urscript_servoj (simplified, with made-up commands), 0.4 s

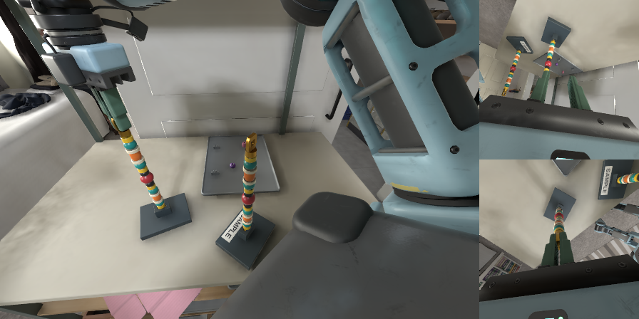R joints 165 11 -127 72 -39 87 113, 539 -91 313, 0 0 -100, -93 -36 0, 5. L joints 123 30 -68 68 120 -89 130, 591 107 294, -7 -67 -74, 100 -9 -1, 34. Torso joints 392. Base. Head -43 40. Camera 182 -57 465, 56 -52 -65, -68 -73 0
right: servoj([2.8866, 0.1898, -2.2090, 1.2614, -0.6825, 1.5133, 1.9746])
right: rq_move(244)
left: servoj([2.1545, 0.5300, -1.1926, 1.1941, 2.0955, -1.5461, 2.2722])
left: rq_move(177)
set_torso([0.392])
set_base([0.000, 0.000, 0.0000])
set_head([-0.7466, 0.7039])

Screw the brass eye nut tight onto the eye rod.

right: servoj([2.9209, 0.1636, -2.2814, 1.2592, -0.6060, 1.4856, 2.7777])
right: rq_move(255)
left: servoj([2.1560, 0.5299, -1.1921, 1.1931, 2.0957, -1.5472, 2.2721])
set_head([-0.7442, 0.7038])
